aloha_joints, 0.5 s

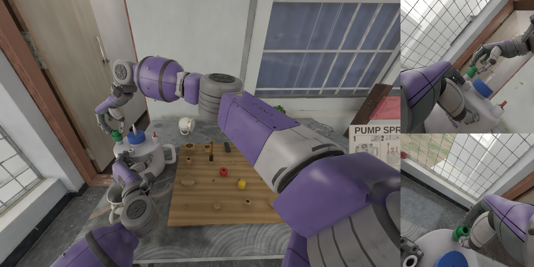R joints 135 32 -93 53 107 -62 -20, 714 -185 193, 0 0 -100, 79 62 0, 28, tips 14 26 124, 23 68 126, 6 68 126, -10 40 66. L joints 85 2 -80 91 -38 -66 160, 594 -201 132, 61 -78 -13, -79 -58 -20, 42, tips 15 -8 125, 15 -85 125, 6 -44 74, -10 -40 66. Torso joints 287. Base. Head -48 31. Camera 182 -67 443, 58 -64 -51, -74 -67 0
[1.489, 0.042, -1.394, 1.581, -0.665, -1.154, 2.784, 0.43, 0.015, -0.008, 0.125, 0.015, -0.085, 0.125, 0.006, -0.044, 0.074, -0.010, -0.040, 0.066, 2.360, 0.563, -1.628, 0.924, 1.870, -1.080, -0.345, 0.29, 0.014, 0.026, 0.124, 0.023, 0.068, 0.126, 0.006, 0.068, 0.126, -0.010, 0.040, 0.066, 0.287, 0.000, 0.000, 0.000, -0.838, 0.535]

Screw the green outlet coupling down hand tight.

[1.487, 0.040, -1.394, 1.578, -0.658, -1.152, 2.786, 0.41, 0.015, -0.008, 0.125, 0.013, -0.080, 0.125, 0.006, -0.044, 0.074, -0.010, -0.040, 0.066, 2.309, 0.465, -1.519, 0.667, 1.984, -1.240, -0.746, 0.29, 0.014, 0.025, 0.124, 0.023, 0.068, 0.126, 0.006, 0.068, 0.126, -0.010, 0.040, 0.065, 0.287, 0.000, 0.000, 0.000, -0.836, 0.535]
